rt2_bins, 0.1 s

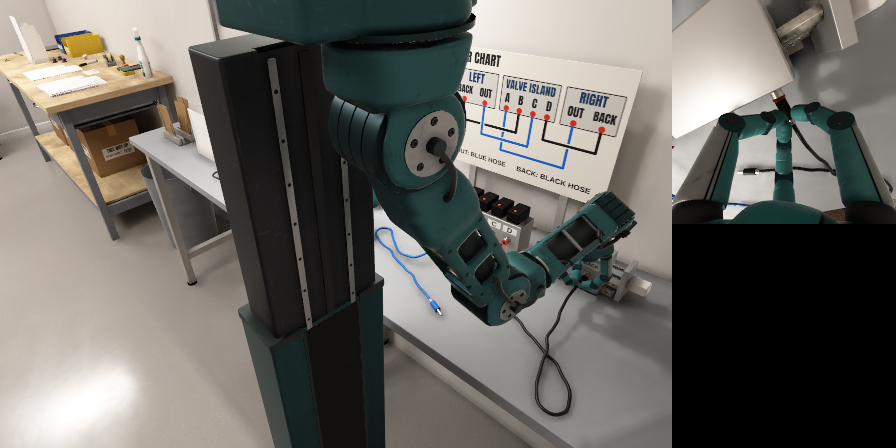R 92 519 918, -2 13 -99, 60 -79 -11, 5, tips 0 -8 149, 15 9 152, -5 3 148. Base. Camera 382 -292 1575, -68 48 -55, 61 79 -7

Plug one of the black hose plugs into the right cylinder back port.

0 128 128 128 128 128 128 214 128 125 129 131 130 129 124 130 129 128 128 128
